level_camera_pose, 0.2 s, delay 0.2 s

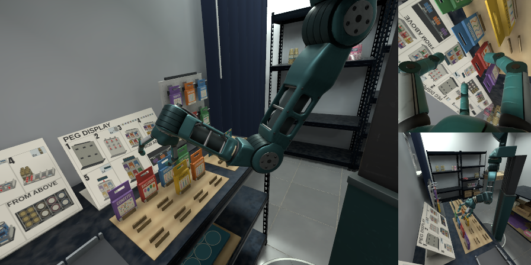R -178 288 573, -49 78 38, -22 31 -92, 88, tips 0 -53 152, 45 26 153, -45 26 153. Base. Camera 462, -4 37 93, 99 11 0
R456572393451578538478531408088t500500500i500500500m500500500 B500500500

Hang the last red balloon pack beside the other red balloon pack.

R449585381451579538478531407088
